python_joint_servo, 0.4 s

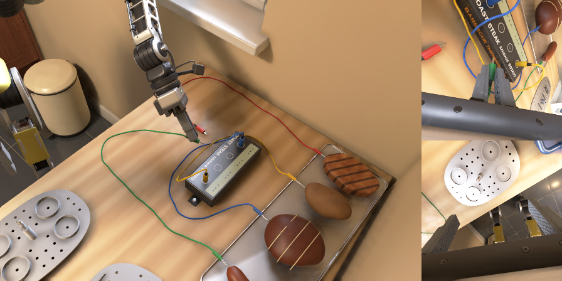R joints 105 -4 -87 63 -77 98 -112, 459 76 210, 0 0 -100, 0 -100 0, 110. L joints 56 99 -77 113 49 -33 -72, 442 499 68, 70 15 -70, 68 -44 59, 10. Torso joints 384. Base. Camera 885 253 718, -50 34 -80, 49 87 6
right.servo_j([1.831, -0.073, -1.526, 1.096, -1.350, 1.710, -1.952])
right.gripper.move(0.110)
left.servo_j([0.983, 1.723, -1.341, 1.970, 0.854, -0.576, -1.260])
left.gripper.move(0.010)
torso.move(0.384)
base.move(0.000, 0.000, 0.000)

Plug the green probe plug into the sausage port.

left.servo_j([1.053, 1.636, -1.263, 1.824, 1.159, -0.657, -0.764])
left.gripper.move(0.000)
